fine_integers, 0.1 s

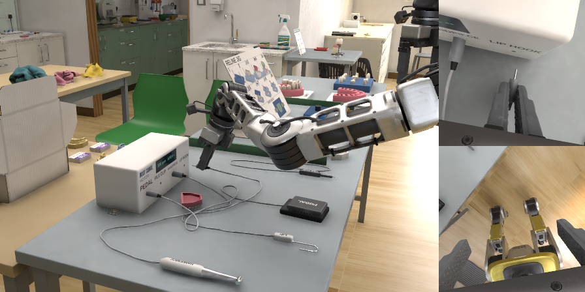R 278 -24 301, 0 0 -100, 0 -100 0, 110. L 613 365 49, 31 22 -93, 57 -82 0, 9. Camera -377 977 494, 79 -53 -32, -55 -83 1
27825,-2377,30058,-31413,-2,8,11000,61315,36460,4942,-28399,-8827,-5540,908

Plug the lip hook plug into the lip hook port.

27833,-2387,30057,-31412,-5,9,11000,61491,36833,4942,-28403,-8843,-5547,11
